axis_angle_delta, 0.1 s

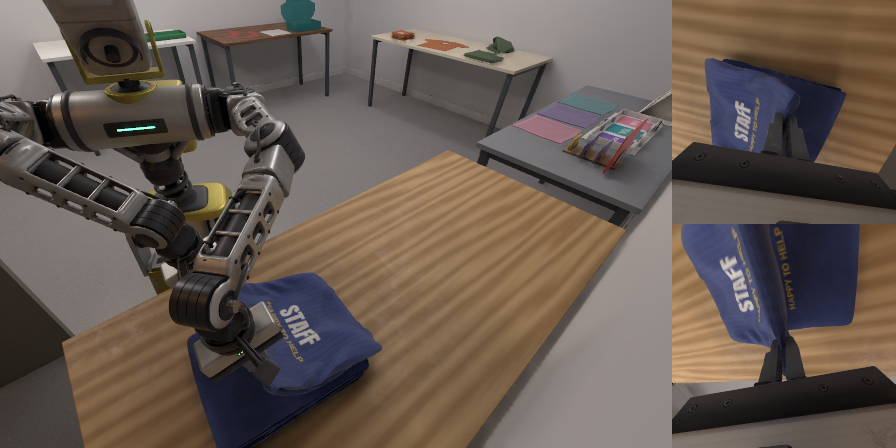R 410 127 1012, -7 28 -96, 27 -92 -29, 7. L 589 182 1014, -5 20 -98, 28 -94 -20, 7. Base. Camera 858 218 1540, -72 23 -65, 29 96 2

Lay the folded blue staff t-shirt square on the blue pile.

right position: 0.2 -0.8 -1.3; rotation: -0.86 -0.52 0.03 0.9; gripper: 0.6
left position: 0.2 -0.8 -1.3; rotation: -0.67 -0.73 -0.14 1.2; gripper: 0.6
base: 0.0 0.0 0.0
